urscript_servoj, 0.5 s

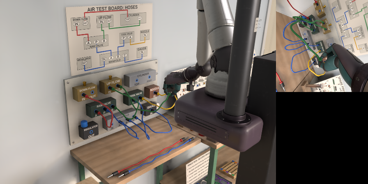R joints 34 43 -5 132 -48 -55 -24, 446 -152 1126, 41 -27 -87, 83 52 23, 2, tips 14 35 124, 16 59 125, 7 45 63, -10 42 56, -22 42 51. Torso joints 965. Base. Camera -405 790 1604, 71 -61 -35, -66 -75 0
servoj([0.5848, 0.7551, -0.0856, 2.2980, -0.8373, -0.9562, -0.4170])
rq_move(251)
set_thumb([0.014, 0.035, 0.124])
set_index([0.016, 0.059, 0.125])
set_middle([0.007, 0.045, 0.063])
set_ring([-0.010, 0.042, 0.056])
set_little([-0.022, 0.042, 0.051])
set_torso([0.965])
set_base([0.000, 0.000, 0.0000])

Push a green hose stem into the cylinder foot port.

servoj([0.6168, 0.7300, -0.1223, 2.0084, -1.4938, -0.9057, -0.1627])
rq_move(255)
set_thumb([0.017, 0.055, 0.117])
set_index([0.019, 0.042, 0.119])
set_ring([-0.011, 0.042, 0.056])
set_base([0.000, 0.000, 0.0001])
